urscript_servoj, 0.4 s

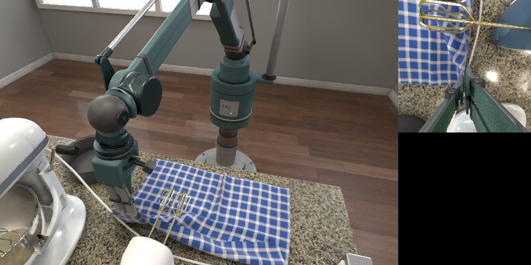R joints 9 49 108 1 84 81, 1115 -173 118, 10 0 -100, 100 0 10, 2. Torso joints 169. Camera 1460 119 723, -75 -18 -63, -24 97 0
servoj([0.1621, 0.8588, 1.8855, 0.0147, 1.4729, 1.4080])
rq_move(253)
set_torso([0.169])

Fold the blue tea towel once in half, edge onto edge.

servoj([0.1666, 0.6626, 1.9717, 0.0269, 1.3947, 1.4022])
rq_move(255)
